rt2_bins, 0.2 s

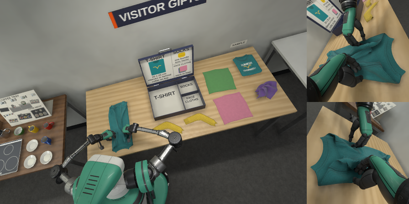R 477 -81 823, 0 0 -100, 52 86 0, 15, tips 15 32 124, 21 62 125, 4 62 125, -13 63 121, -27 64 109. L 474 68 823, 0 -1 -100, -49 87 -1, 15, tips 15 -32 124, 21 -62 125, 4 -62 125, -12 -63 121, -27 -64 109. Base. Camera -80 -421 2270, 48 4 -87, -21 -97 -16

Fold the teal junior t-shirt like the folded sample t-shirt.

0 128 128 124 128 128 128 215 128 128 128 128 128 128 128 128 128 128 128 128 128 128 128 127 128 124 128 128 128 214 128 128 128 128 128 128 128 128 128 128 128 128 128 128 128 128 128 128
